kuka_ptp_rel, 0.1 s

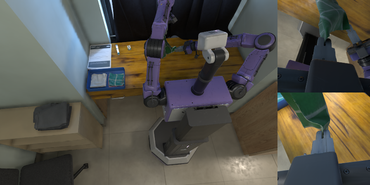R joints 139 35 38 119 12 -7 -73, 509 -7 232, 37 75 -54, 90 -44 0, 2. L joints 156 -4 18 66 38 -115 73, 513 105 410, -8 -4 -100, 28 -96 2, 2. Torso joints 667. Base. Camera -342 318 1179, 47 0 -88, -8 -100 -4

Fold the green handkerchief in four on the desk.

R: PTP_REL {A1 1.08, A2 -0.98, A3 -0.81, A4 -0.91, A5 0.55, A6 -2.50, A7 1.19}
R: GRIP(0.2)
L: PTP_REL {A1 0.73, A2 0.39, A3 0.42, A4 1.44, A5 -2.21, A6 2.19, A7 -4.09}
L: GRIP(0.0)
